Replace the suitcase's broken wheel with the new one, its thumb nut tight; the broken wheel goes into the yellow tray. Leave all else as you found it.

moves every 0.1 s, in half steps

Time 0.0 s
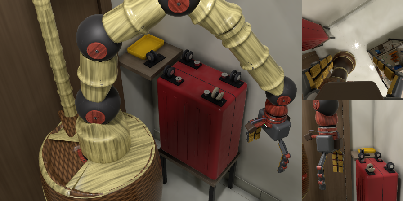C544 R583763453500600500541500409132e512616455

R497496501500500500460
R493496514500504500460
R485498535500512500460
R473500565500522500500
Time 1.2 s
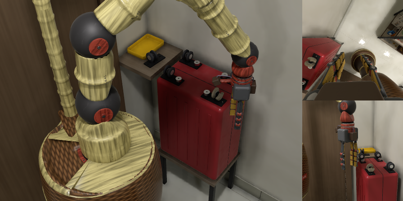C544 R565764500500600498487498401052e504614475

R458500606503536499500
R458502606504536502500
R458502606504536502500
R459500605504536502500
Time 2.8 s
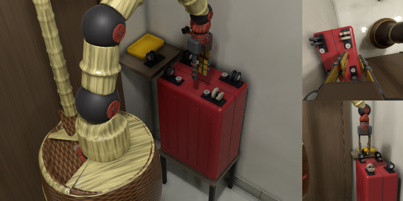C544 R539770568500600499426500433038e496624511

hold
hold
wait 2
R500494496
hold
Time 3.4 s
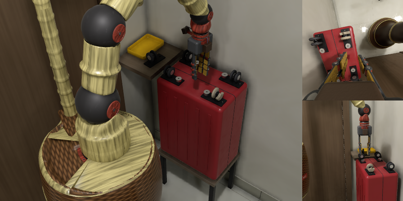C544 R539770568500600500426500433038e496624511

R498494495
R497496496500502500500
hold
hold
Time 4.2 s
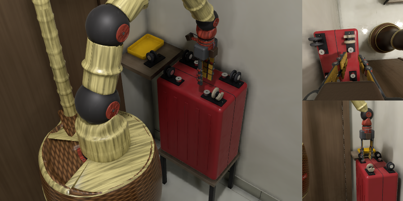C544 R546778567500600499436499423038e501629513

R528572493501482498500
R510568494501492498500
R499556497
R497542496
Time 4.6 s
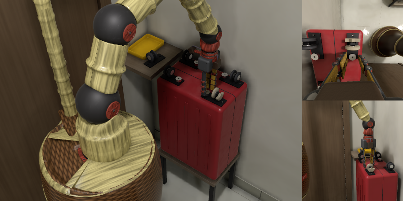C544 R548792567500600499441499420038e507638518

R499522497
hold
hold
R499496497500500500461
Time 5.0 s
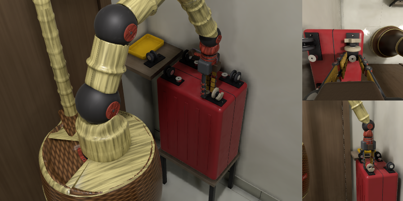C544 R548794566500600500441500420038e508640519

hold
hold
hold
hold
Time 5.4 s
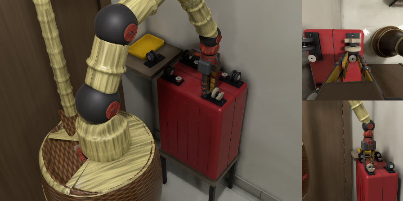C544 R549794566500600499441500420027e508640519

hold
hold
hold
hold
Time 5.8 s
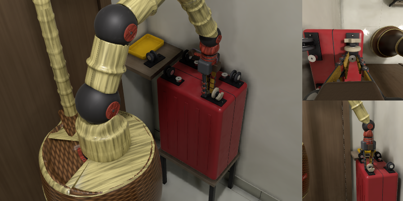C544 R548794566500600499440499420024e508640519

hold
hold
hold
R499496497502454501500
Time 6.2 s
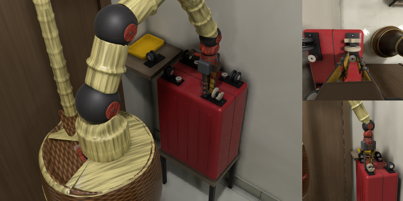C544 R548794566500600499442499419024e508640519

R499496497502408501500
R499496497501382498500
R499496497501380498500
R497496496500378500500
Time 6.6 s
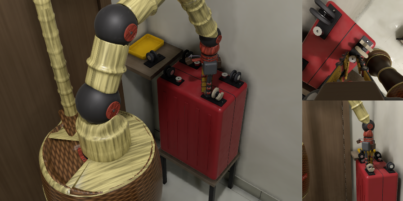C544 R549794567500600500517500401023e508640519

R497496496500378500500
R497496496500380500500
R498496495500382500500
R498496495500380500500
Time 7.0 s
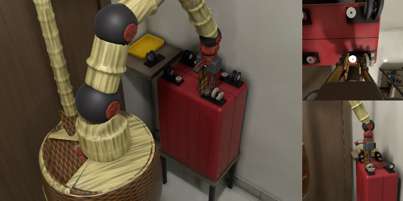C544 R549794567500600501578500438023e508640519

R498496495500380500500
R498496495498380499500
R501496494498382499500
R501496494500380500500
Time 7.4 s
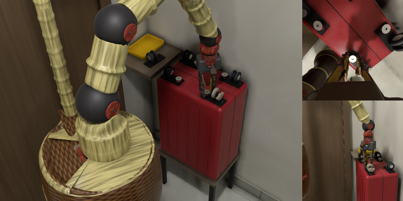C544 R548794567500600500597500525023e508640519

R501496494500380500500
R503496495501380498500
R503496495499382497500
R502496496499382497500
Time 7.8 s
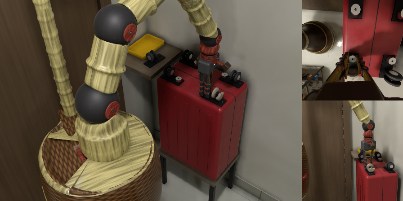C544 R548794567499600500556500583023e508640519

R502496496501380498500
R504496497501380498500
R504496497501384498510
R503496499501408498507
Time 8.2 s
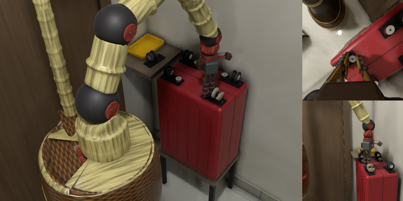C544 R548794566499600499468500595023e508641519

R503496499501438498500
R502496501501470498500
hold
hold
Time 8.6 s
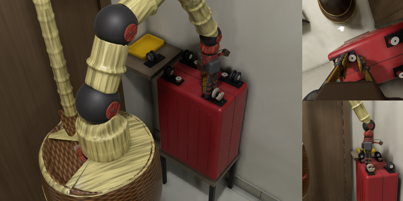C544 R548794567500600499451500587030e508641520

hold
hold
hold
hold
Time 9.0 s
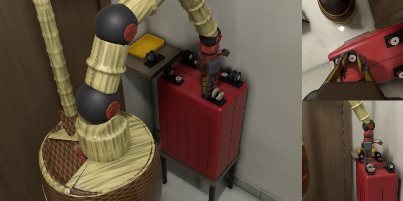C544 R548794567500600499451500587030e508640519

R497496496502546501500
R497494496502592501500
R500494496500616500500
R502496496500618500500
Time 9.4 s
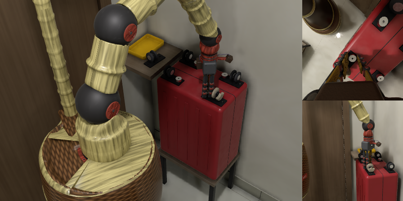C544 R548794567500600500508500600030e508640519

R502498496500620500500
R499496497500620500500
R499496497500618500500
R499496497500618500500
